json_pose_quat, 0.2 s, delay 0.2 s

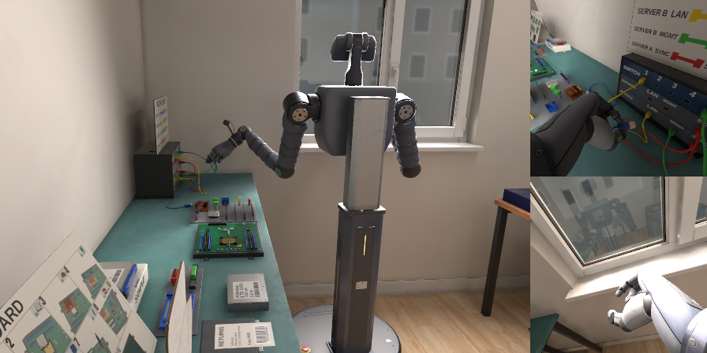R 510 -202 298, 35 74 -58, 90 -43 0, 17, tips 15 25 124, 15 69 125, 6 44 74, -10 40 66, -21 39 60. L 452 566 149, 37 56 -74, 83 -56 0, 1, tips 16 -36 123, 17 -58 124, 6 -45 63, -11 -43 56, -22 -42 51. Base. Camera -1548 650 577, 95 -17 -25, -18 -98 1
{"right": {"position": [0.510, -0.202, 0.298], "rotation": [0.246, -0.750, -0.476, -0.388], "gripper": 0.017, "thumb": [0.015, 0.025, 0.124], "index": [0.015, 0.069, 0.125], "middle": [0.006, 0.044, 0.074], "ring": [-0.010, 0.040, 0.066], "little": [-0.021, 0.039, 0.060]}, "left": {"position": [0.452, 0.566, 0.149], "rotation": [0.170, -0.825, -0.439, -0.315], "gripper": 0.001, "thumb": [0.016, -0.036, 0.123], "index": [0.017, -0.058, 0.124], "middle": [0.006, -0.045, 0.063], "ring": [-0.011, -0.043, 0.056], "little": [-0.022, -0.042, 0.051]}, "base": [0.000, 0.000, 0.000]}

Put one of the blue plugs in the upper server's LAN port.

{"right": {"little": [-0.021, 0.039, 0.059]}, "left": {"position": [0.464, 0.600, 0.151], "rotation": [0.215, -0.750, -0.555, -0.286], "gripper": 0.000, "thumb": [0.021, -0.064, 0.110], "index": [0.021, -0.032, 0.110], "ring": [-0.011, -0.044, 0.055], "little": [-0.021, -0.041, 0.052]}}
